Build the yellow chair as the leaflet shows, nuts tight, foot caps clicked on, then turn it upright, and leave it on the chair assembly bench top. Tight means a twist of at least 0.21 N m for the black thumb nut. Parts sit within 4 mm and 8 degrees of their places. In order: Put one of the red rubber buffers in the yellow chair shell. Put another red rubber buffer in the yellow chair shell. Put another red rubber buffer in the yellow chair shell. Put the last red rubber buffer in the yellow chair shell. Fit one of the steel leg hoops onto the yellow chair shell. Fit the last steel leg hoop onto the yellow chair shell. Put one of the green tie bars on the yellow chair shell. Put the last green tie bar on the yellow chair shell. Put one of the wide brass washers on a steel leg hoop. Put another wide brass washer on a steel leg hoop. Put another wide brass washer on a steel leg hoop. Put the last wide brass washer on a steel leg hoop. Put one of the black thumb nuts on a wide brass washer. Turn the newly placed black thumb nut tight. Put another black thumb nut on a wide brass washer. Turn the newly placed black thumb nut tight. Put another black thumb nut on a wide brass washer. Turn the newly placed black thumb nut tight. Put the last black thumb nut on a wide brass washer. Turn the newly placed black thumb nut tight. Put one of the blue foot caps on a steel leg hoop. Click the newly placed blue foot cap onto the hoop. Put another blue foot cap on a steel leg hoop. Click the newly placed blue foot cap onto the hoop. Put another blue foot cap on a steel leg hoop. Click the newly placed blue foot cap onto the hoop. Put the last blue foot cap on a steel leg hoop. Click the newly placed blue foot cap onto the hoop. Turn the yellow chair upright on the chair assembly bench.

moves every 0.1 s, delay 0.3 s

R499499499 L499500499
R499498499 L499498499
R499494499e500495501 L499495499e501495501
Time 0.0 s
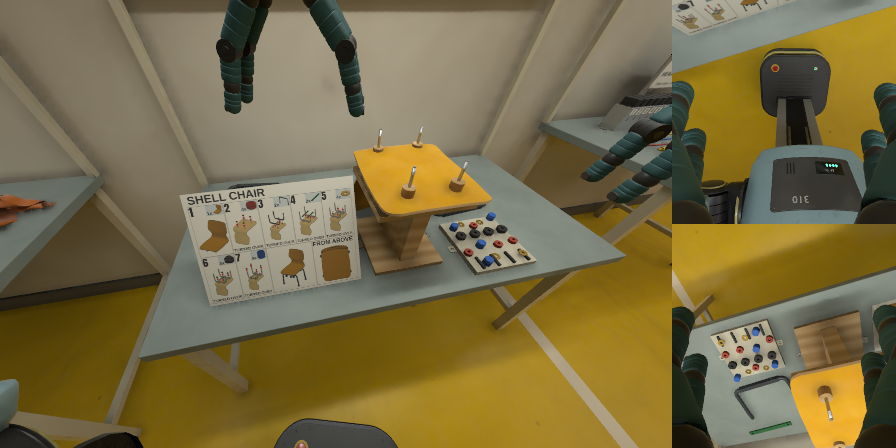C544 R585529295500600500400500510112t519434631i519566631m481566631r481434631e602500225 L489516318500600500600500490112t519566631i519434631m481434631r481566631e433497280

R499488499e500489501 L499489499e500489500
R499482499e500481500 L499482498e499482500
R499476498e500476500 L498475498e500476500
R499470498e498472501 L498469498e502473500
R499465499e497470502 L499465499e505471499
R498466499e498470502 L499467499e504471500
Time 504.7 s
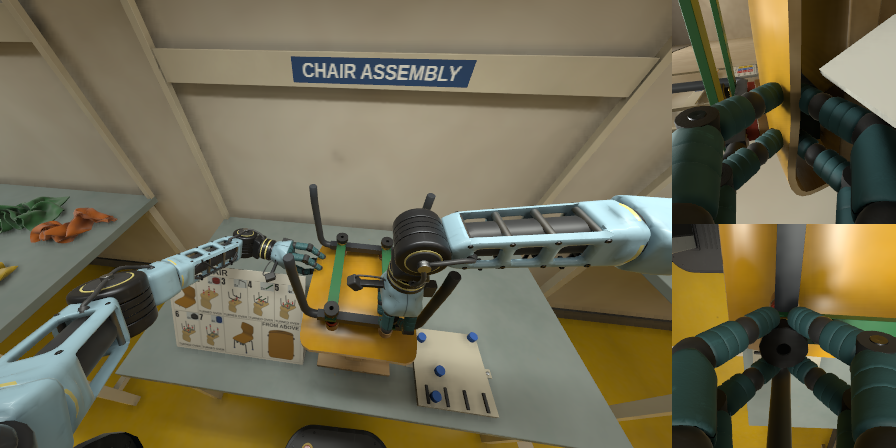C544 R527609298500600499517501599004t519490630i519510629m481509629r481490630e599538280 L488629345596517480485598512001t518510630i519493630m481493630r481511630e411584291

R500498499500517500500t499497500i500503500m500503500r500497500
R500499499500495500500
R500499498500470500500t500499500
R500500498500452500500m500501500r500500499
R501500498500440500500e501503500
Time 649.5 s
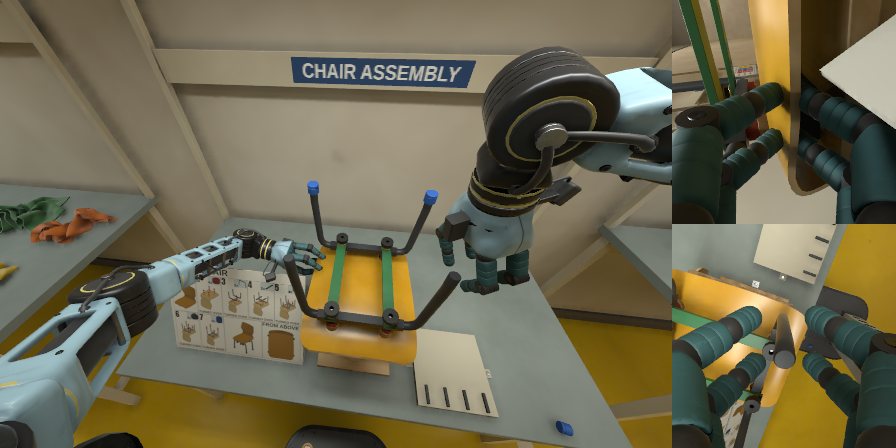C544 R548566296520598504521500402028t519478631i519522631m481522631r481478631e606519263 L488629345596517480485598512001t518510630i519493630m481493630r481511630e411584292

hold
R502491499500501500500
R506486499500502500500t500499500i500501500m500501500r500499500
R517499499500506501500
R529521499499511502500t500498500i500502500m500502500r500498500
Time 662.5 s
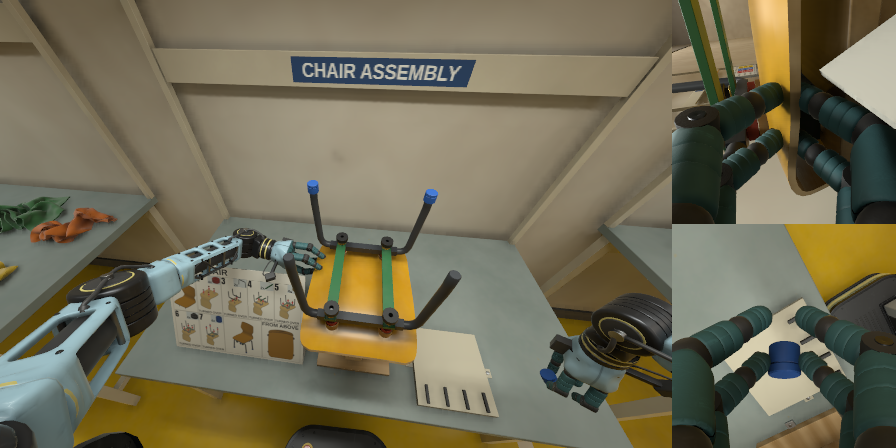C544 R614633274514598486438498421014t519485631i519515631m481518632r481483632e624552210 L487629345596517480485598512001t519510630i519493630m481493630r481511630e411584292

R452441517511482519500m500489496r500511496
R452441517510479518500
R452441517509477517500m500488496r500512496
R452441517508476517500
R452441518506475516500r500513496
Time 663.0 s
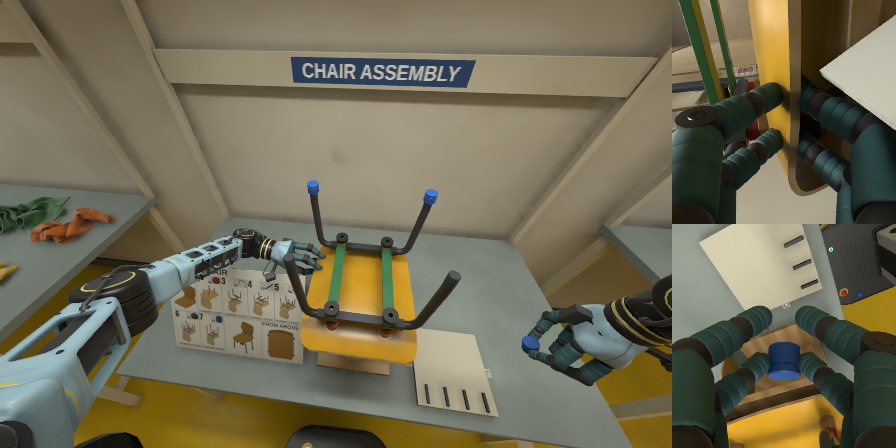C544 R593608282482598506451496413014t519485631i519515631m481517631r481483632e622553205 L488629345596517480485598512001t518510630i519493630m481493630r481511630e411584292

R451441518505474516500m500487496
R451441518503473515500m500487495
R451441518501473515500m500486495r500514495
R452444517500474514500e495479564
R454450516500476512500
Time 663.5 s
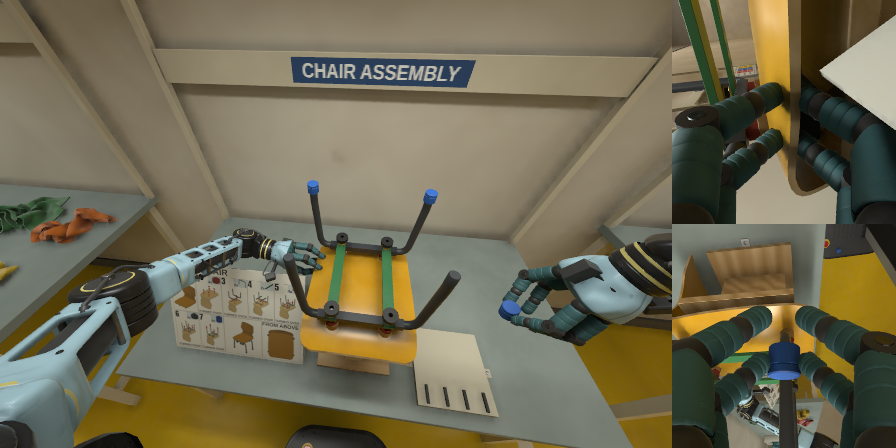C544 R574585290460592506482499402014t519485631i519515631m481517632r481483632e625552218 L488629345596517480485598512001t518510630i519493630m481493630r481511630e411584292

R460466511500482510500m500485495r500515495
R467485505500488507500r500515494
R474500500500494504500
R481508497m500484494r500516494
R488508496
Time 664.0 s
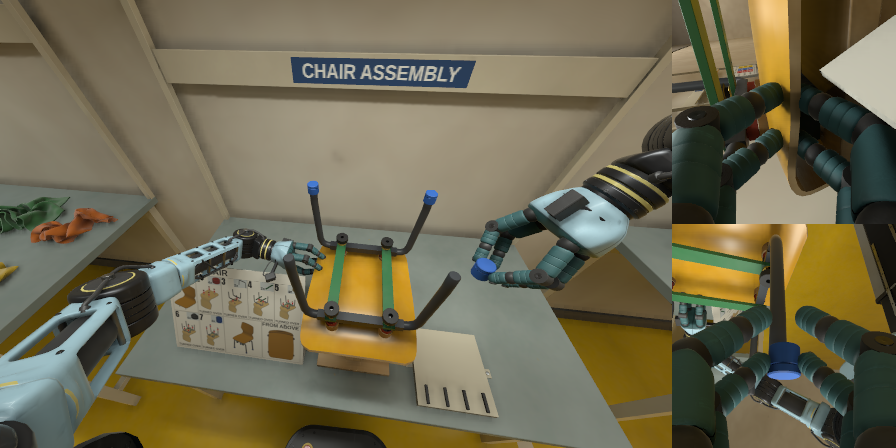C544 R557566296447584492513499401014t519485631i519515631m481517631r481483632e624545240 L488629345596517480485598512001t518510630i519493630m481493630r481511630e411584292

Rr500516494
Rm500483494
Rm500483493r500517493
R499500499
Rm500482493
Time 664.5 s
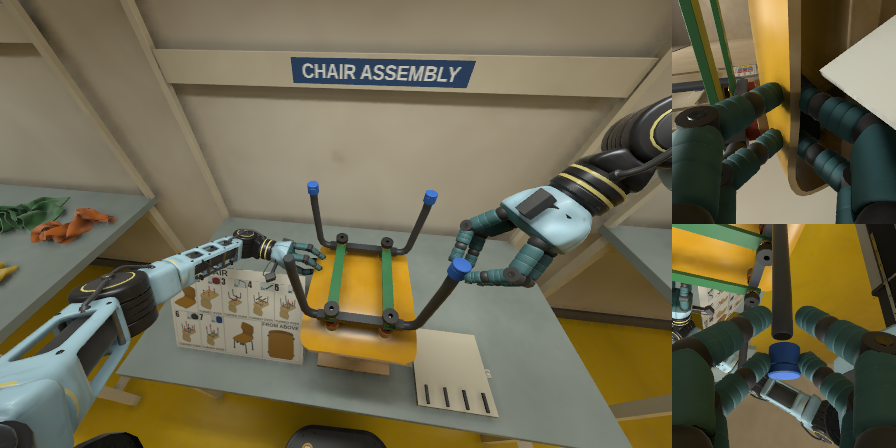C544 R549566296444582488521500402014t519485631i519515631m481517632r481483632e623544245 L488629345596517480485598512001t518510630i519493630m481493630r481511630e411584292

Rr500518493
hold
Rm500481493
Rm500481492r500519492
hold
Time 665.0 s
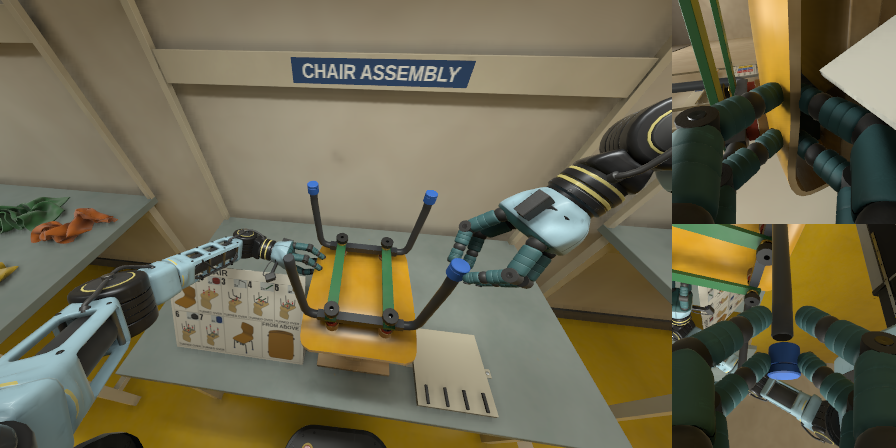C544 R548566296444582488521500402014t519485631i519515631m481517632r481483632e623544245 L488629345596517480485598512001t518510630i519493630m481493630r481511630e411584292

hold
Rm500480492r500520492
hold
hold
Rm500480491
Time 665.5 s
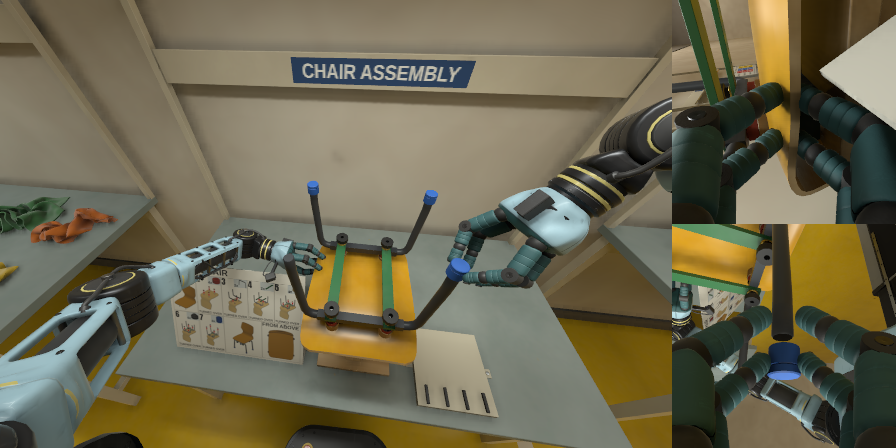C544 R548566296444582488521500402014t519485631i519515631m481517632r481483632e623544245 L488629345596517480485598512001t518510630i519493630m481493630r481511630e411584292

Rm500479491r500521491
hold
hold
Rr500522491
Rm500478491
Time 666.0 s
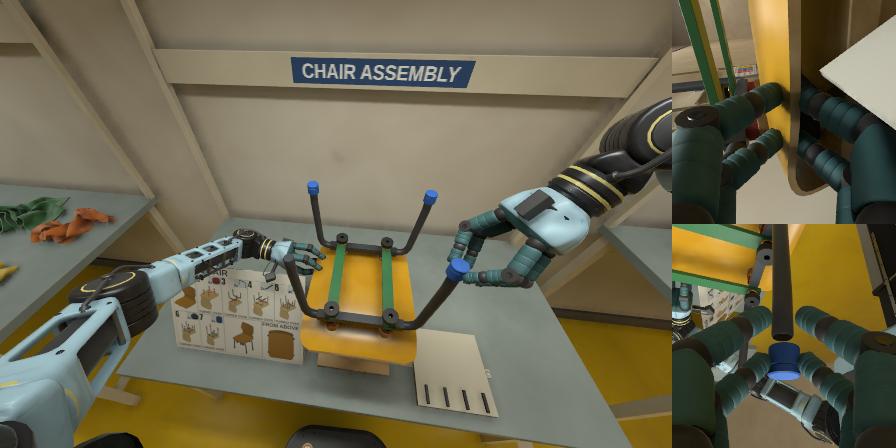C544 R548566296444582488521500402014t519485631i519515631m481517632r481483632e623544245 L488629345596517480485598512001t518510630i519493630m481493630r481511630e411584292

Rm500478490r500522490
hold
R501499499501500498500r500523490
R503499500502500496500m500477490
R503499500
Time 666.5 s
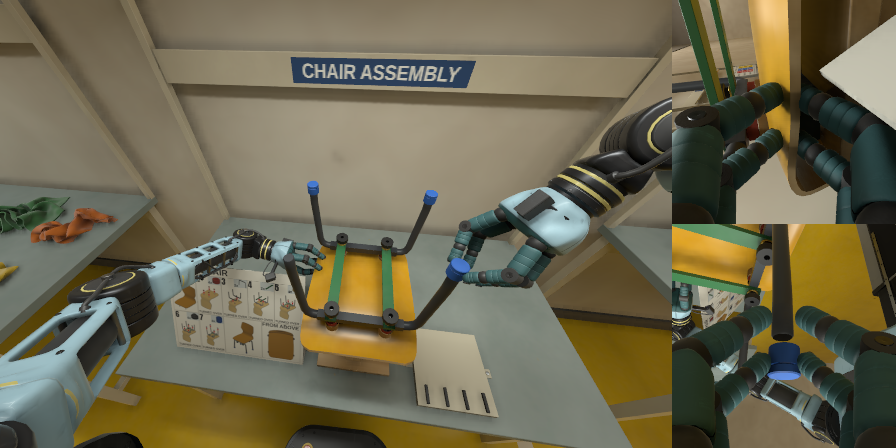C544 R548566296444582488521500402014t519485631i519515631m481517632r481483632e623544245 L488629345596517480485598512001t518510630i519493630m481493630r481511630e411584292

R502500500502500497500
R501502499m500477489r500524489
R500503499
R500505499m500476489
R500506499
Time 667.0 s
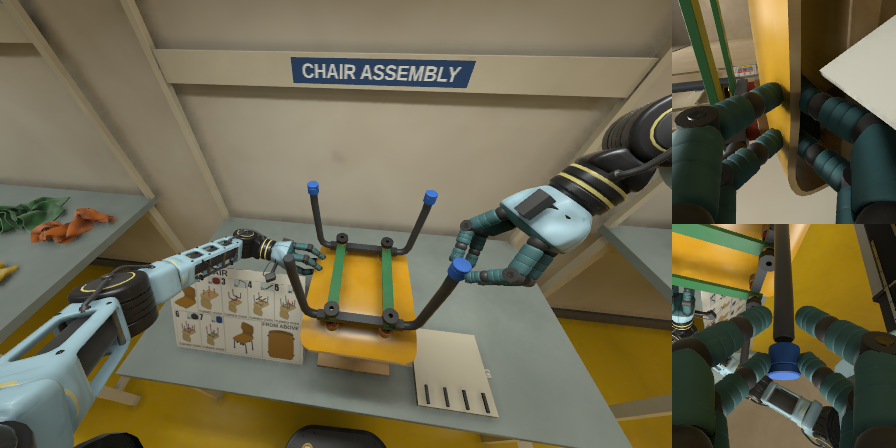C544 R549566297447584489521501402014t519485631i519515631m481517632r481483631e623544245 L488629345596517480485598512001t518510630i519493630m481493630r481511630e411584292

R500507498r500525489
R500507498
R500508498m500475488r500525488
R500509499
R499507499r500526488
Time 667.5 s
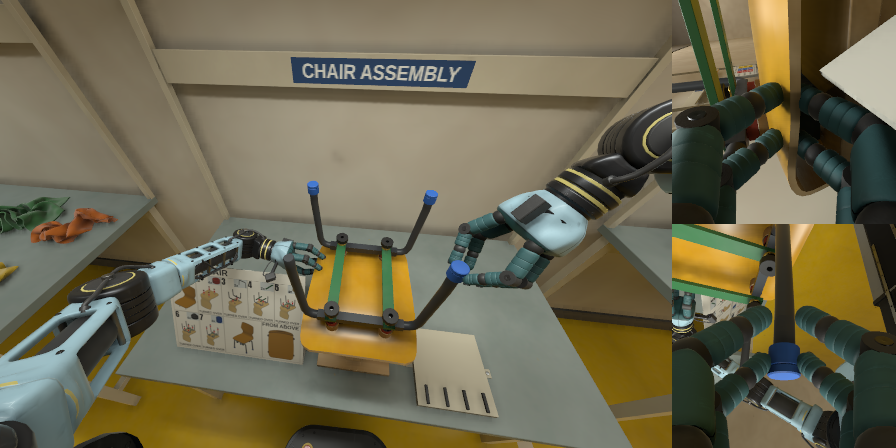C544 R549568297447584490521501402014t519485631i519515631m481516631r481483631e623545245 L488629345596517480485598512001t518510630i519493630m481493630r481511630e411584292

hold
hold
Rm500474488
Rr500527487
hold
